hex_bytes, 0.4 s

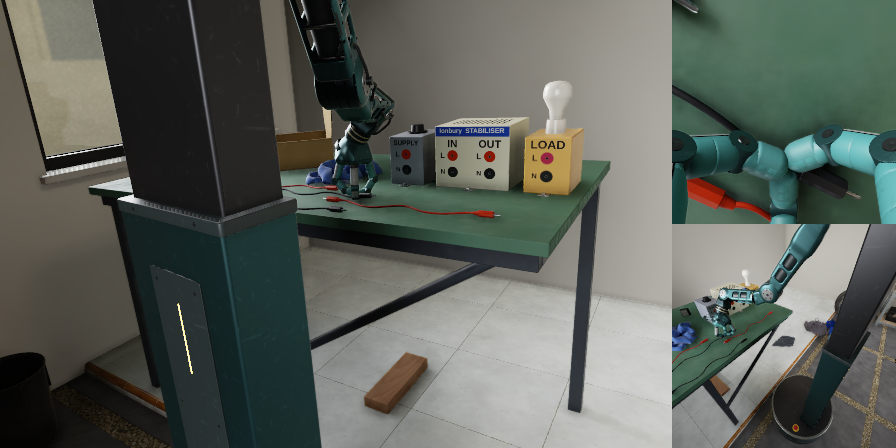R 25 308 1196, -2 100 2, 84 3 -54, 1, tips 0 -7 130, 9 5 135, -9 5 134. Base. Camera 305, -2 30 95, 100 8 0

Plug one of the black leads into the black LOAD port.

800800800800800800FAE8008207F97E57F97F681D7F17F2800800800
